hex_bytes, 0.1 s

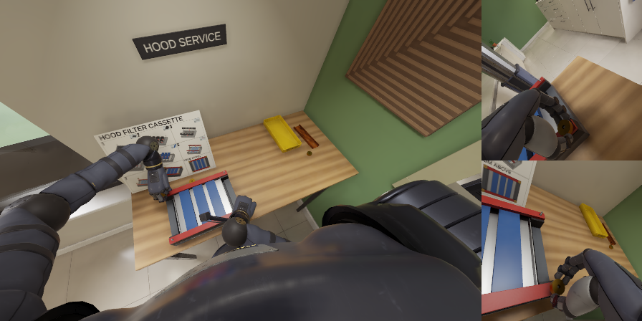R -2 660 172, 0 100 0, 26 0 97, 22, tips 15 28 125, 24 66 125, 6 64 125, -10 43 56, -22 42 51. L -334 661 248, 0 100 -1, -19 1 98, 22, tips 15 -27 124, 24 -63 125, 6 -65 125, -10 -43 56, -22 -42 51. Base. Head -18 58. Camera 747, 0 85 53, 100 0 0

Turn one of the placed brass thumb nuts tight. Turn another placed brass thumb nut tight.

7FD8047FE8007FF575B698007EA8018018168008008148018008008008008008008077FB8097F17FF57EB5E7FF8138008017EC8008017ED803800800800800800800800800800800800
